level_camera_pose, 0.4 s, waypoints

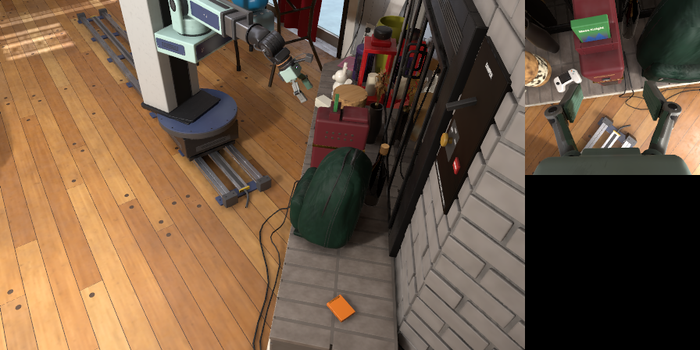R 169 791 1293, 59 79 -16, -31 4 -95, 82. Base. Camera 1214, 0 69 73, 100 0 0
R542698573559579484469504405082 B500500500

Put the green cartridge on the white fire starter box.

R556698582579558481477500403082
